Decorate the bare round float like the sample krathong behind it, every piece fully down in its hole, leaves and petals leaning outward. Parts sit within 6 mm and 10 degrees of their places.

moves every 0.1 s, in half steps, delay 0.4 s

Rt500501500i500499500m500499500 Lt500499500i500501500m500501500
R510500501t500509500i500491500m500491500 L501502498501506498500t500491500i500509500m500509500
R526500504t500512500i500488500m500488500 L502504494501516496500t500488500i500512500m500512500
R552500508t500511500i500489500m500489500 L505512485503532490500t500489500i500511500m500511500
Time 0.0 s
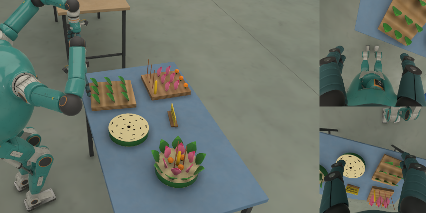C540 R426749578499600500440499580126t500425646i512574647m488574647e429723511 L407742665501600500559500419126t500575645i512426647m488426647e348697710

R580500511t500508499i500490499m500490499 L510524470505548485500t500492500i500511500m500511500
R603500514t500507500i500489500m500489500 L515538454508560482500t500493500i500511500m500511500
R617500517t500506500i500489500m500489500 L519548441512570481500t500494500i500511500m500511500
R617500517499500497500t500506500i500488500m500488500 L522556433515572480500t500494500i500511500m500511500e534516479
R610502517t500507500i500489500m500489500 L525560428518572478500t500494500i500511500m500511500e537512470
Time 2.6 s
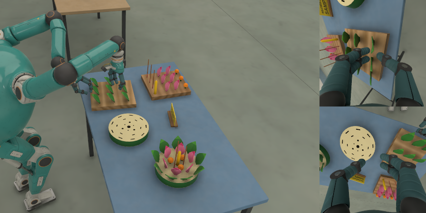C540 R470749585500600500441500581034t500474646i512525647m488525647e423696527 L427786616559580511421560485015t500517645i512486646m488486646e376711677

hold
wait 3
L510512501
L520526502
L528538503
L530542504t500495500i500504500m500504500
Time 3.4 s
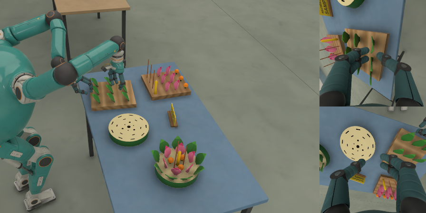C540 R470749585500600500441500581034t500474646i512525647m488525647e423696527 L427786616559580511421560484017t500518646i512484647m488484647e376711677

L524534504i500505500m500505500
L515520505t500494500i500505500m500505500
L508510502t500494500i500505500m500505500
Lt500495500i500505500m500505500
L501502498t500495500i500505500m500505500
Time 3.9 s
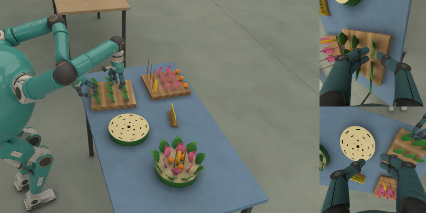C540 R470749585500600500441500581034t500474646i512525647m488525647e423696527 L432792617559580511421560484016t500518646i512484647m488484647e378716676

L500502500t500498499i500502499m500502499
L502502501t500494497i500504498m500504498
Lt500490494i500507496m500507496
Lt500489494i500508496m500508496
L500502500t500489495i500508496m500509496
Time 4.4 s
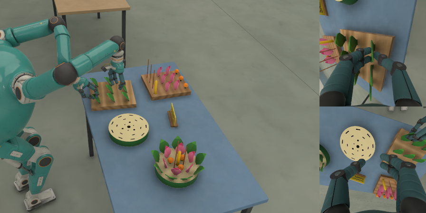C540 R470749585500600500441500581034t500474646i512525647m488525647e423696527 L435796618559580511421560485002t500510646i512490647m488490647e379719676

L500498500i500508497m500508497
L500482500t500490496
L500462500
L498436499
L500410500
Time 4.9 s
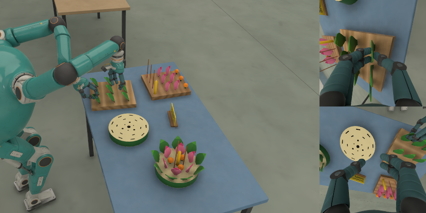C540 R470749585500600500441500581034t500474646i512525647m488525647e423696527 L435797618559580511421560484000t500508645i512491646m488491646e379719676

L500394500
L500394500
L500416500e476454503
L501446498
L501474498
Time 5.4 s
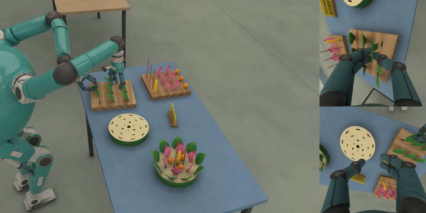C540 R470749585500600500441500581034t500474646i512525647m488525647e423696527 L435780618559580511421560484000t500508645i512491646m488491646e376711677

hold
hold
hold
hold
B500498500
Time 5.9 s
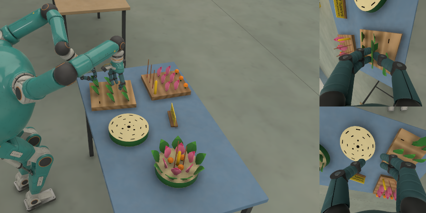C540 R470749585500600500441500581034t500474646i512525647m488525647e423697527 L435764617559580511421560484000t500508645i512491646m488491646e371701678

B500495500
B500493500
B500491500
B500489500
B500487500
B500485500
B500482500
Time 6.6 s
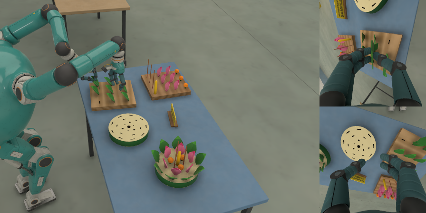C540 R471749584500600500441500581034t500474646i512525647m488525647e424697526 L436764616559580511421560484000t500508645i512491646m488491646e372701676

B500480500
B501478500
B501477500
B500475500
B500473500
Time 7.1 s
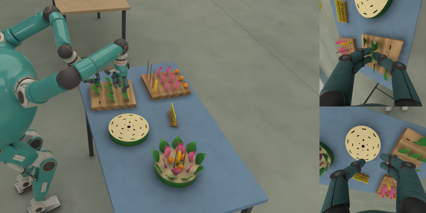C540 R476749578500600500441500581034t500474646i512525647m488525647e429697520 L441764610559580511421560484000t500508645i512491646m488491646e377701670

B500471500
B500469500
L502500501 B500468500
B501467500
B501466500
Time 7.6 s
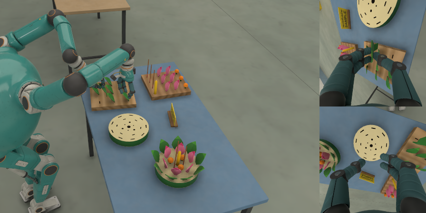C540 R484749568500600500441500581034t500474646i512525647m488525647e437697509 L448764600559580511421560484000t500508645i512491646m488491646e385701660

B500465501
B500463501
B500463500
B500462500
B501461500
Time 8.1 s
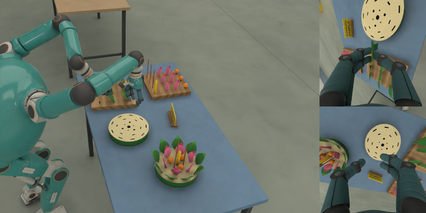C540 R493749555500600500441500581034t500474646i512525647m488525647e447697495 L458764587559580511421560484000t500508645i512491646m488491646e395701646

B501460500
B500460500
B500460500
B500460500
B501460500
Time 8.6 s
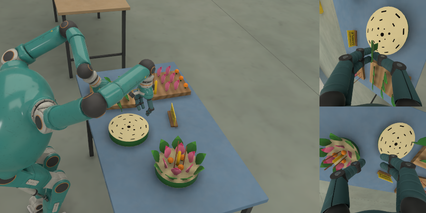C540 R506749537500600500441500580034t500474646i512525647m488525647e460697479 L471764569559580511421560484000t500508645i512491646m488491646e408701629

B501460500
B500460500
B500460500
B500460500
B501462500
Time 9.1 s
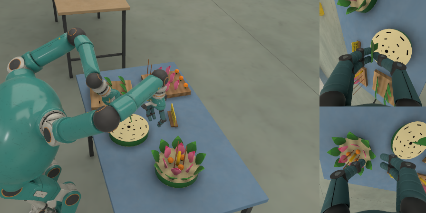C540 R520749520500600500441500580034t500474646i512525647m488525647e473697461 L485764552559580511421560484000t500508645i512491646m488491646e421701612

B501463501
B500463501
B500464500
B500465500
B500466500
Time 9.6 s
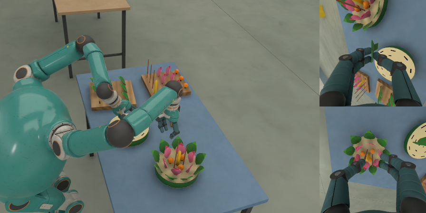C540 R533749502500600500441500580034t500474646i512525647m488525647e486697444 L498764534559580511421560484000t500508645i512491646m488491646e434701594

B501468500
B501469500
B500471500
B500472500
B500474500
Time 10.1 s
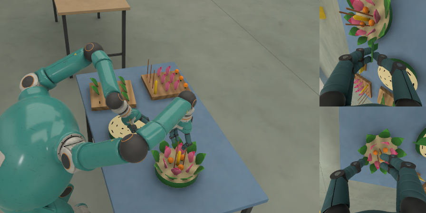C540 R544749487500600500440500580034t500474646i512525647m488525647e498697429 L509764519559580512421560484000t500508645i512491646m488491646e445701579

B500476500
B500478500
B500480500
B500482500
B500484500
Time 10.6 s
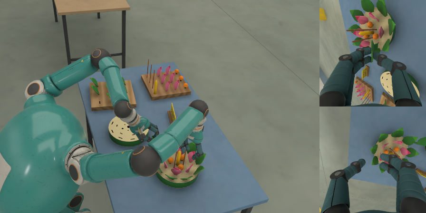C540 R554749474500600500440500580034t500474646i512525647m488525647e507697416 L519764506559580512421560484000t500508645i512491646m488491646e455701566

B501485500
B501488500
B500490500
B500493500
B500495500
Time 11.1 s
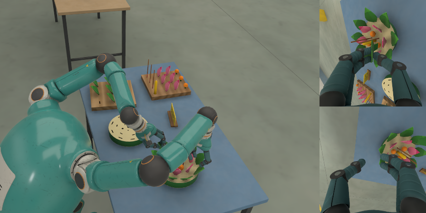C540 R560749466500600500440500580034t500474646i512525647m488525647e514697408 L525764498559580512421560484000t500508645i512491646m488491646e461701558

B500497500
hold
hold
hold
L499500502493492502500
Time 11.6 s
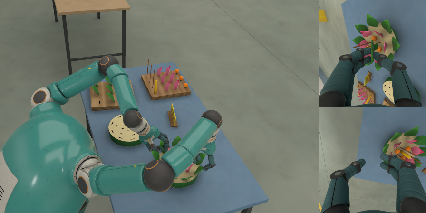C540 R563749462500600500440500580034t500474646i512525647m488525647e517697404 L528764494559580512421560484000t500508645i512491646m488491646e464701554

L500500506484482503500
L496502518473466506500
L495504530466454508500
L492504544459444510500
L489504553456438511500
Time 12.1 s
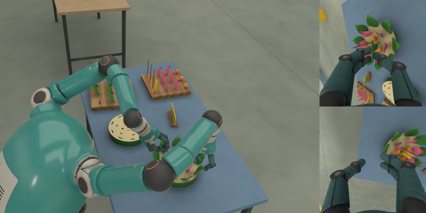C540 R564749462500600500440500580034t500474646i512525647m488525647e517697404 L528764494558581511422559481000t500508645i512491646m488491646e465702554

L487506561458434514500
L486506563462434515500
L487506567463434516500
L485508573465432516500e469510557
L484508575467430517500
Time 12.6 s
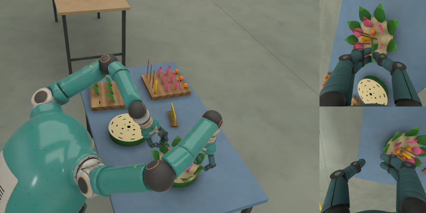C540 R564749462500600500440500580034t500474646i512525647m488525647e517697403 L526765503548588507438539432000t500508645i512491646m488491646e463706564

L484508577469430517500
L483510579473428519500
L485510579474428521500
L485510579476428522500
L482510580480428523500
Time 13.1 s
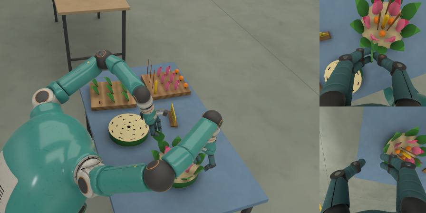C540 R564749462500600500440500580034t500474646i512525647m488525647e517697403 L522767522532595500491503400000t500508645i512491646m488491646e456710580

L482510580484428524500
L485512579486426525500e471502524
L486512577488426525500
L486510575490428524500
L484512575491428527500
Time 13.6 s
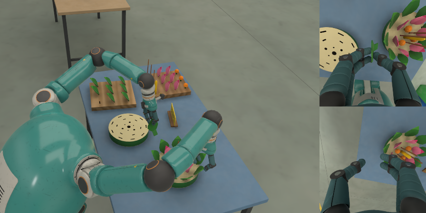C540 R564749462500600500440500580034t500474646i512525647m488525647e517697403 L516770544516598493557485419000t500508645i512491646m488491646e447714592

L485514573495428528500
L488514570497428528500
L489514566499426529500
L490516558503428530500
L490518551504430533500
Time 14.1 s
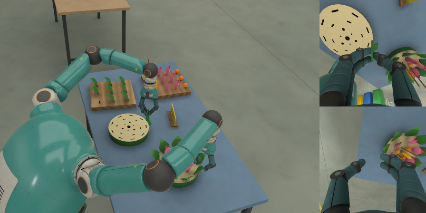C540 R564749462500600500440500580034t500474646i512525647m488525647e517697403 L511774565500599486597497476000t500508645i512491646m488491646e441716597

L493518542505436531500
L494520532507444525500e518506489
L497524516507464517500
L500524506503482509500
L500518500
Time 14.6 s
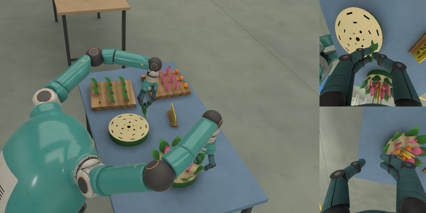C540 R564749462500600500440500580034t500474646i512525647m488525647e517697403 L508777580485597481591521537000t500508645i512491646m488491646e443719597

hold
hold
hold
hold
hold
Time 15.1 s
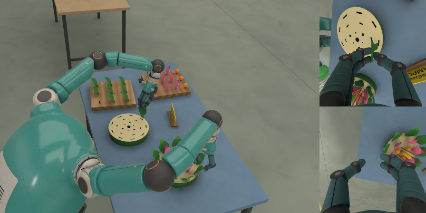C540 R564749462500600500440500580034t500474646i512525647m488525647e517697403 L506783586476594477566534567000t500508645i512491646m488491646e446722595

hold
L499502504
L496506505
L494508506
L494510504
L497512503
L499514502
L500514500
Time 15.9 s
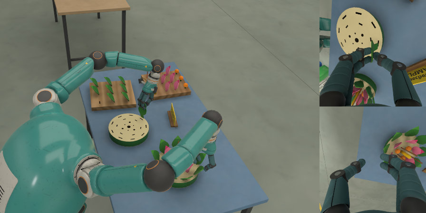C540 R564749462500600500440500580034t500474646i512525647m488525647e517697403 L506784586476594477566533567000t500508645i512491646m488491646e446722596

L500514500
L506514506
L511512510
L508508507
hold
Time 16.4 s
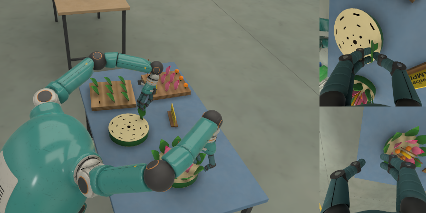C540 R564749462500600500440500580034t500474646i512525647m488525647e517697403 L505787587476594477566533567000t500508645i512491646m488491646e445723597

hold
hold
L504504506
L510508509
L511514510
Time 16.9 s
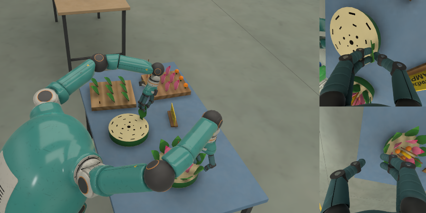C540 R564749462500600500440500580034t500474646i512525647m488525647e517697403 L507790588476594477566534567000t500508645i512491646m488491646e447725596

L510516509
L504518506
L502516501t500492497i500506498m500506498
L502512501t500497499i500502499m500502499
L501512503t500501500i500499500m500499500
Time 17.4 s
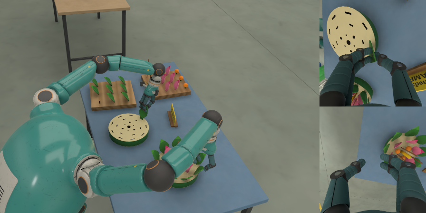C540 R564749462500600500440500580034t500474646i512525647m488525647e517697403 L508792590476594477566534567000t500509646i512492646m488491646e449727595

Lt500502500i500498500m500498500
Lt500503500i500498500m500498500
Lt500505500i500497500m500497500
L500502500t500507500i500494500m500494500
Li500494500m500494500
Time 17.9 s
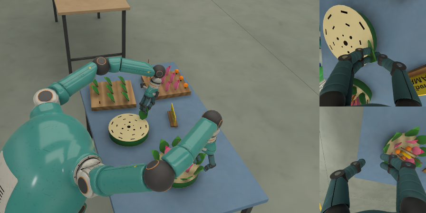C540 R564749462500600500440500580034t500474646i512525647m488525647e517697403 L509795590476594477566534567004t500510646i512489646m488489647e449729594

Li500496500
Li500499500m500499500
L503490503i500501500m500501500
L510478509
L514466515503496499500
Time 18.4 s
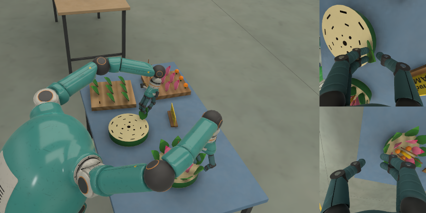C540 R564749462500600500440500580034t500474646i512525647m488525647e517697404 L509795591476594477566533567017t500517646i512483647m488483647e449729595

L515458518504488499500
L497462522509472497500
L471474524514454494500
L443482532517440493500
L423488538518430491500
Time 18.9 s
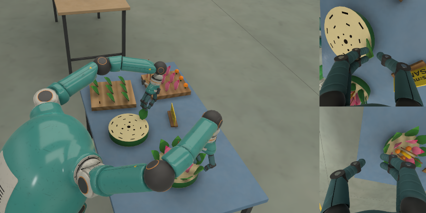C540 R564749462500600500440500580034t500474646i512525647m488525647e517697403 L511789593477595477565532569018t500518646i512483647m488483647e451728593

L409492542516426488500e361456554
L400494543513424487500e352466542
L393496545507424485500e347484532
L387498550503424484500e340496520
L387500552501426484500
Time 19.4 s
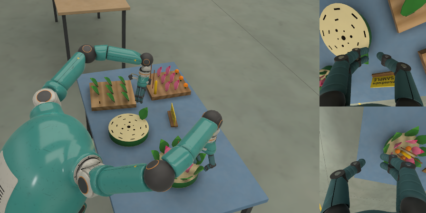C540 R564749462500600500440500580034t500474646i512525647m488525647e517697403 L498784602494599484523517596017t500518646i512483647m488483647e432718603

L385500551497426482500
L385502551494426481500
L385502551490426480500
L389502550487426477500
L394504550485428476500e373550438
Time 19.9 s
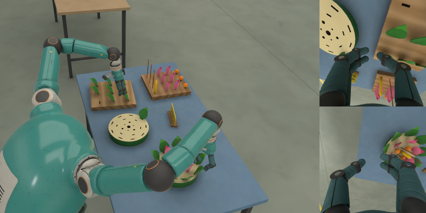C540 R564749462500600500440500580034t500474646i512525647m488525647e517697403 L469783615518598494457513589017t500518646i512483647m488483647e390714610

L399506547481430475500e391552433
L408506544477432474500e407546430
L421508537475436473500e427540434
L438508528474444475500
L464510520481458481500
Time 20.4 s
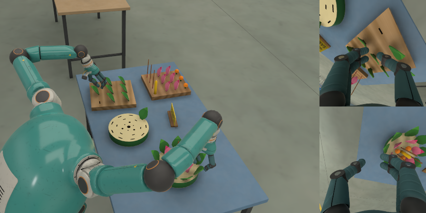C540 R564749462500600500440500580034t500474646i512525647m488525647e517697403 L439783628540591504416536540017t500518646i512483647m488483647e350726599

L486516510489474488500e488494484
L499514504496488494500e497490495
Le502492501
hold
hold
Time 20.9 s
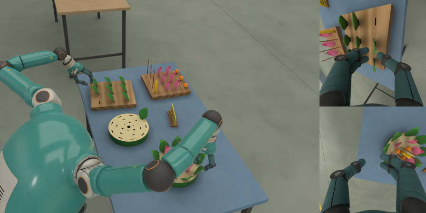C540 R564749462500600500440500580034t500474646i512525647m488525647e517697403 L423786636556582511419557488017t500518646i512483647m488483647e333736583

hold
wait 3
L506514502e506490506
L511528504e513480513
L519538506
L525540506t500494499i500504500m500504500
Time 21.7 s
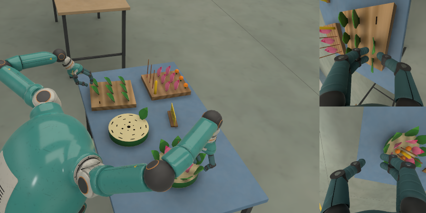C540 R564749462500600500440500580034t500474646i512525647m488525647e517697404 L423787636557581512420558485017t500518646i512483647m488483647e332734582

L522532505i500505500m500505500
L514520502t500494500i500505500m500505500
L506510500t500495500i500505500m500505500
L502504501t500495500i500505500m500505500
L502502501t500495500i500505500m500505500
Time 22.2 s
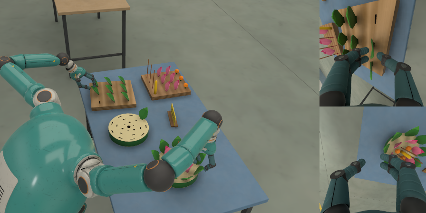C540 R564749462500600500440500580034t500474646i512525647m488525647e517697403 L427794637557581511420558485016t500517646i512484647m488484647e336731586

L502502501t500499500i500501500m500501500
L500502500498500499500t500496498i500503498m500504498
Lt500492496i500507497m500507497
L502502501t500489494i500508496m500508496
Lt500490495
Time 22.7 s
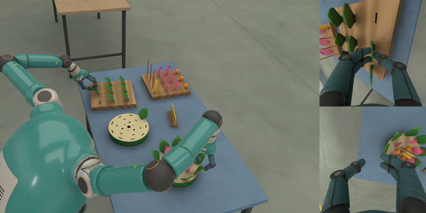C540 R564749462500600500440500580034t500474646i512525647m488525647e517697403 L429797638557581512420559485002t500510646i512490647m488490647e338730588

L500498500i500508497m500509497
L500486500t500490496
L500468500m500508497
L501448498502502501500e490504491
L501432496505506504500e494504494
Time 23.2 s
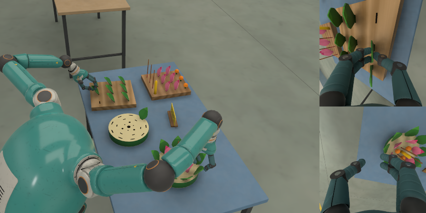C540 R564749462500600500440500580034t500474646i512525647m488525647e517697404 L429797638558581511421559484000t500508645i512491646m488491646e338730589

L511420491513520511500e503494503
L522416484522538518500e519490519
L536430472528552524500
L548450461531560527500
L560468452531564527500
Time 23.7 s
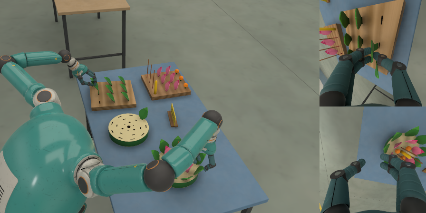C540 R564749462500600500440500580034t500474646i512525647m488525647e517697403 L430787637557581511420558487000t500508645i512491646m488491647e336730587

L565478448529566526500
L570486445527566528500
L573492442523568526500
L577496439519570525500
L577500437517570526500
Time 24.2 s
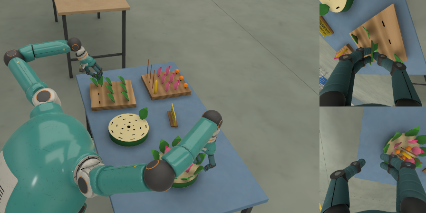C540 R564749462500600500440500580034t500474646i512525647m488525647e517696404 L438771631545589509414539534000t500508645i512491646m488491647e346725596

L580504435513570525500e619472528
L582506436511570525500e627468516
L582506436509570524500
L582510434505572523500
L580514435501572523500
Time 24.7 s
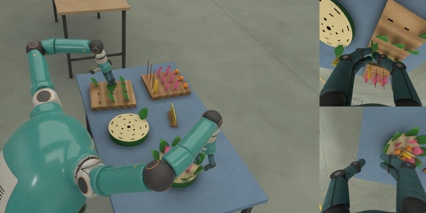C540 R564749462500600500440500580034t500474646i512525647m488525647e517696404 L460768613523597507454505589000t500508645i512491646m488491647e372718608

L580514435499574523500
L579514439497572522500e626500467
L576516441495572522500e623506458
L573516442491574520500e617516452
L568518444487572521500e608524447
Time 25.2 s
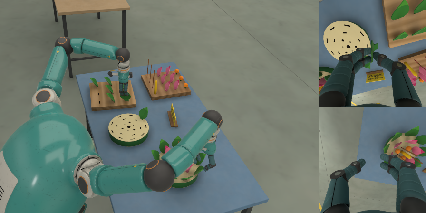C540 R564749462500600500440500580034t500474646i512525647m488525647e517696404 L482771596503600503520496598000t500508645i512491646m488491647e407713609

L563520449483572520500e603528441
L557522455481570519500
L545524466482564517500
L533524477482554515500
L519526487487538508500
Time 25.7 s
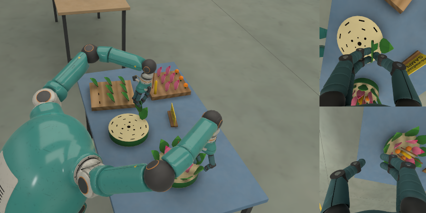C540 R564749462500600500440500580034t500474646i512525647m488525647e517697404 L502775580483599501577513563000t500508645i512491646m488491647e440716598

L508526494492520504500
L500516500497508501500
L499506502
hold
hold
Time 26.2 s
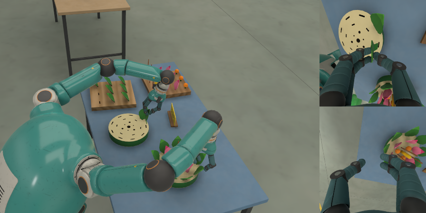C540 R564749462500600500440500580034t500474646i512525647m488525647e517696404 L513782571467594498594533512000t500508645i512491646m488491647e458725584

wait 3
L499506497
L497512497
L499516497
L500516500
L500514500
